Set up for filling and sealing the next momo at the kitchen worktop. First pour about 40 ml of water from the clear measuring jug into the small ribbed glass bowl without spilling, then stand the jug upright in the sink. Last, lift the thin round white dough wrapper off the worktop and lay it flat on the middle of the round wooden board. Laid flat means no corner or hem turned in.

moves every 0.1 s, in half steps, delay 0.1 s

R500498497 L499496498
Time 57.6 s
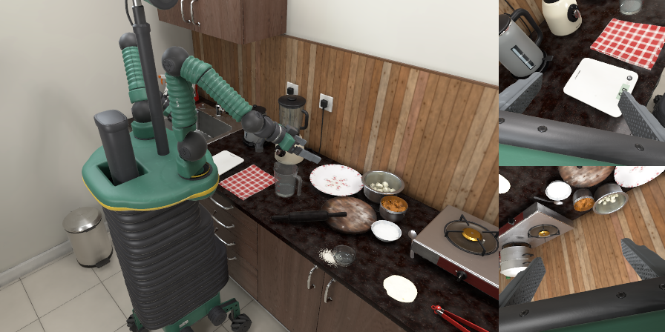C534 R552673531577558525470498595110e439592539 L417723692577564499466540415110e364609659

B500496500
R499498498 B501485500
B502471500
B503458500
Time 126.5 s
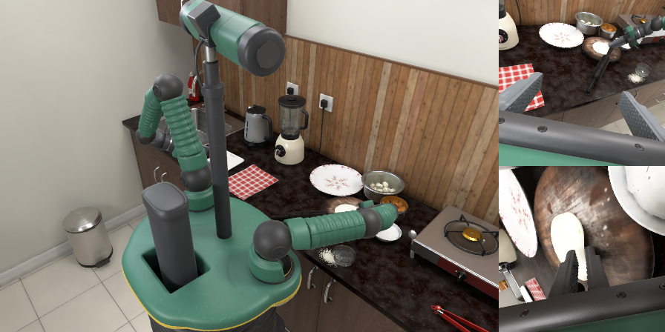C534 R611777559477568569522573435013e585693458 L453703570585549517520500402110e432609526

R516474447
R518452440
R519428434500500503540e516446437
R518408436500500503540
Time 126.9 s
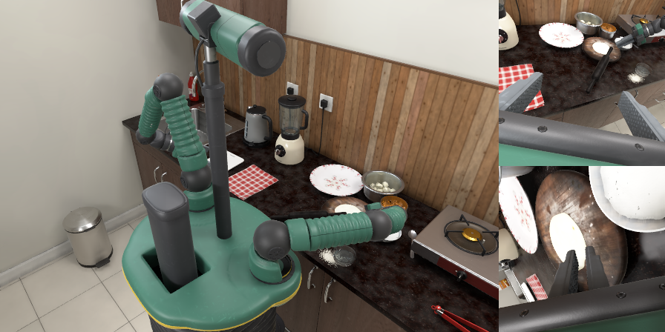C534 R615770548477568569522573435013e588686448 L453703570585549517520500402110e432609526

R515398442500498500540
R511392457500498500531
R507390468
R505396477
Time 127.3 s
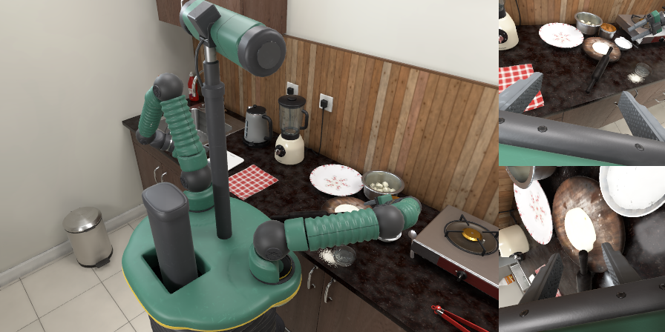C534 R618750538477568569522573435060e589671436 L453703570585549517520500402110e432609526

R506412481
R502448489
hold
hold
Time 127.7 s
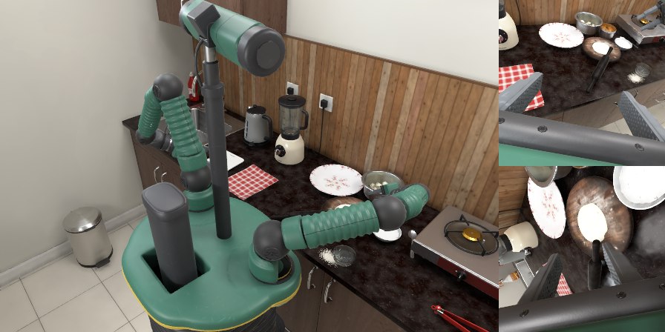C534 R619735534477569569522573435060e587660432 L453703570585549517520500402110e432609526

hold
R499496498
hold
hold
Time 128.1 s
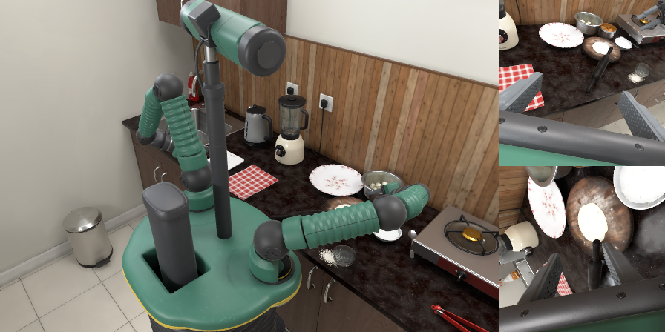C534 R619735535476568569522573435060e587660432 L453703570585549517520500402110e432609526

hold
hold
hold
hold
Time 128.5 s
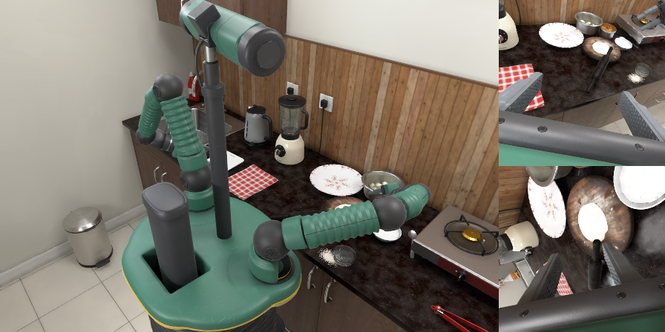C534 R619735534476568569522573435060e587660432 L453703570585549517520500402110e432609526

hold
hold
hold
hold
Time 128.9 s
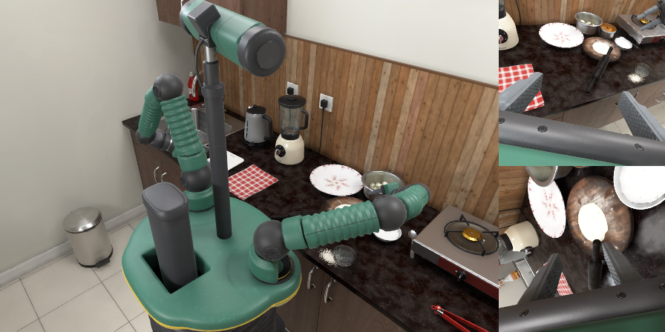C534 R619735534476568569522573435060e587660432 L453703570585549517520500402110e432609526

hold
hold
hold
hold
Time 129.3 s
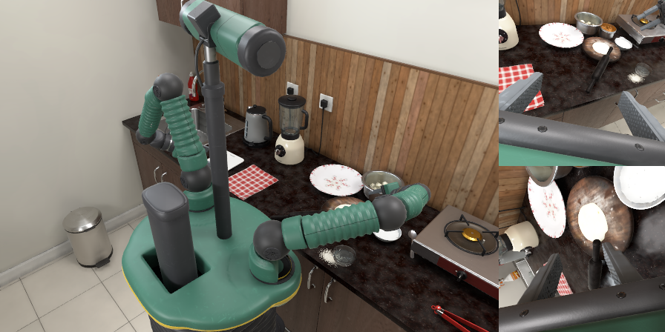C534 R619735535476568569522573435060e587660432 L453703570585549517520500402110e432609526

done
